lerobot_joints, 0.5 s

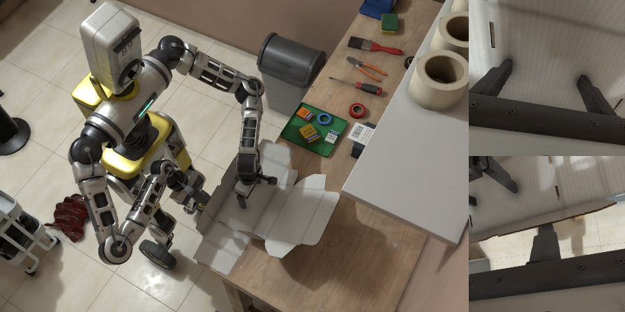R joints 57 39 -94 139 19 -91 99, 338 -84 59, 57 12 -82, 3 -99 -12, 0. L joints 62 17 -77 86 63 -92 66, 445 37 15, 0 0 -100, 2 -100 0, 100. Torso joints 485. Base. Camera 901 -566 1560, -33 39 -86, 85 52 -9
{"right_j1.pos": 57.5, "right_j2.pos": 39.5, "right_j3.pos": -94.4, "right_j4.pos": 139.1, "right_j5.pos": 19.4, "right_j6.pos": -90.9, "right_j7.pos": 98.8, "right_grip.pos": 0, "left_j1.pos": 61.6, "left_j2.pos": 17.0, "left_j3.pos": -77.0, "left_j4.pos": 85.6, "left_j5.pos": 62.5, "left_j6.pos": -91.6, "left_j7.pos": 66.5, "left_grip.pos": 90, "t1.pos": 484.6, "forward.pos": 0.0, "left.pos": 0.0, "turn_left.pos": 0.0}

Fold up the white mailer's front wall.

{"right_j1.pos": 61.5, "right_j2.pos": 42.9, "right_j3.pos": -86.3, "right_j4.pos": 126.6, "right_j5.pos": 36.2, "right_j6.pos": -74.6, "right_j7.pos": 88.2, "right_grip.pos": 0, "left_j1.pos": 61.3, "left_j2.pos": 16.5, "left_j3.pos": -77.9, "left_j4.pos": 84.7, "left_j5.pos": 62.1, "left_j6.pos": -91.6, "left_j7.pos": 66.2, "left_grip.pos": 91, "t1.pos": 484.5, "forward.pos": 0.1, "left.pos": 0.0, "turn_left.pos": 0.0}
